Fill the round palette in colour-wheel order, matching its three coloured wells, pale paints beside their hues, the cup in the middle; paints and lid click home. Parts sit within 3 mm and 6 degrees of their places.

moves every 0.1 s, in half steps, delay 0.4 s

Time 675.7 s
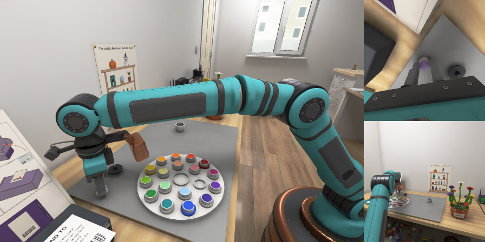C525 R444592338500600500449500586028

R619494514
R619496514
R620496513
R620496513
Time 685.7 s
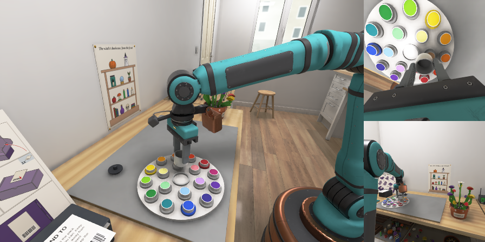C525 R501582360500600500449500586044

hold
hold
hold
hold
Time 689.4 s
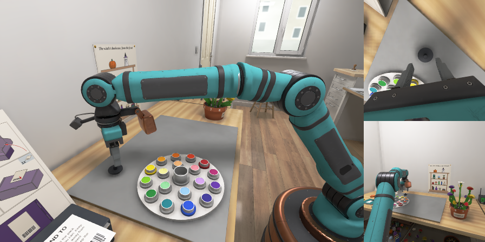C525 R446585363501600500448500586056

hold
hold
R504496501
hold
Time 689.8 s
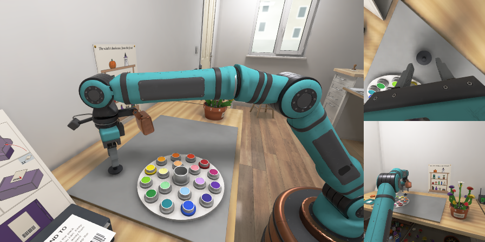C525 R445586363500600500449500586056

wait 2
R503520500500502500478
R504542498
R504548498
R504532501
R503512502
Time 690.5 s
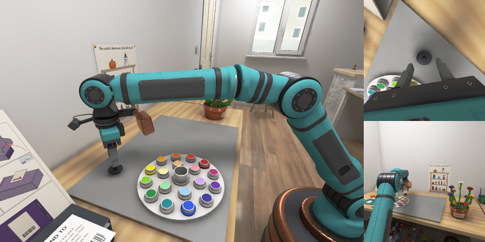C525 R445586363500600500449500586056

hold
hold
hold
R503496500500500500466
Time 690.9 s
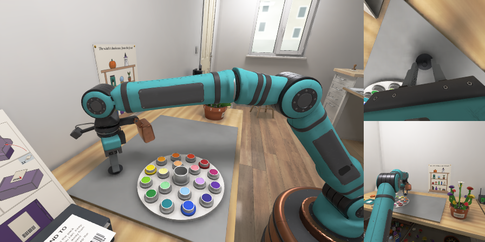C525 R445593362500600500449500586034

hold
hold
hold
R503494500
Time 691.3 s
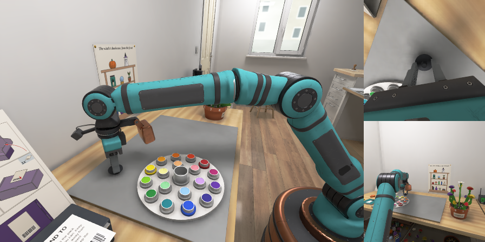C525 R445594363500600500449500586034

R503478500
R504456501
R516432500
R532420495
R563424488
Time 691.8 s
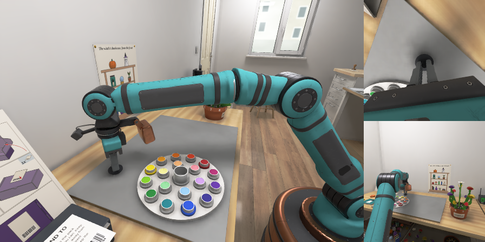C525 R445594363500600500449500586012

R590440482
R611464478
R618480476
R618492476
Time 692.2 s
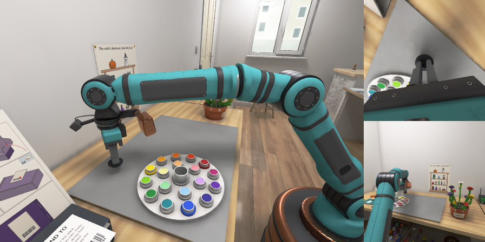C525 R447584362500600500449500586012

R617496477
R619498479
R617498477
R611498478
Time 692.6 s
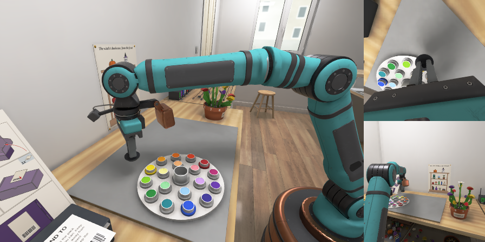C525 R465577359500600500449500586012

R597502480
R574506487
R551508490
R529506495
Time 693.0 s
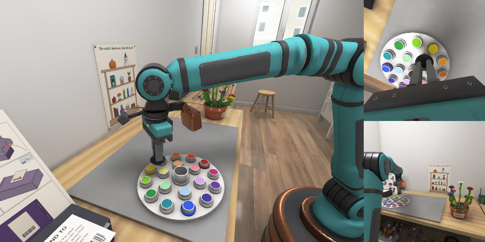C525 R485577354500600500449500586012

hold
hold
hold
R502508501
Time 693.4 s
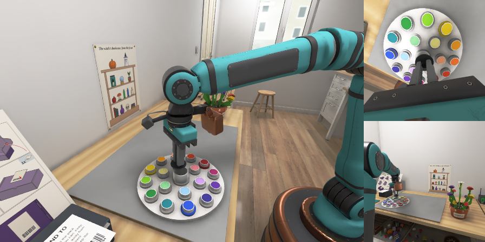C525 R500578351500600500449500586012

R502520501
R502528501
R502528501
R502530501
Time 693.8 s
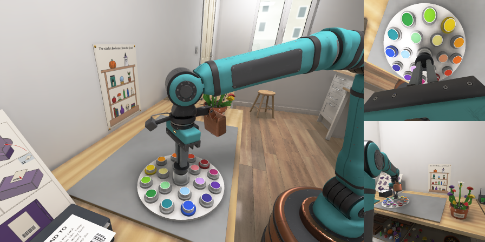C525 R501579351500600500449500586012

R502534501
R502534501
hold
R502514501
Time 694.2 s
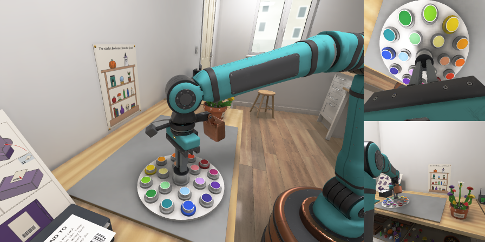C525 R501584351500600500449500586012

R502500501
R503496500
R503496500502500501500
hold
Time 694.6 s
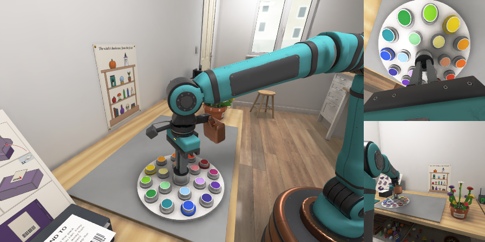C525 R501585351500600500449500586012

hold
hold
R502496501500500500540
R502494501500500500540
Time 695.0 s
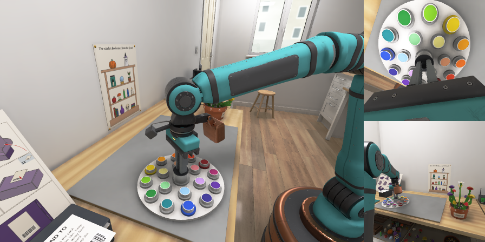C525 R501585351500600500449500586012

R502494501500500500540
R503490500499500502520
R503478500
R504458501
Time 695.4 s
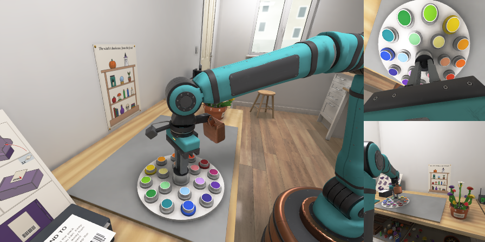C525 R501585351500600501449500586029

R507432501
R511412499
R519396495
R529390489
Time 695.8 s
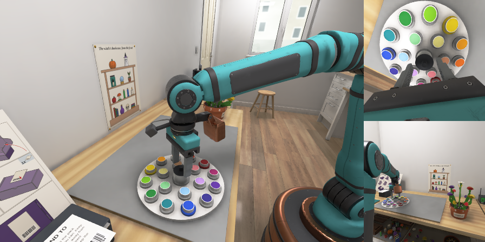C525 R501582351500600500449500586060

R537394488
R540408488
R536430490
R529450492
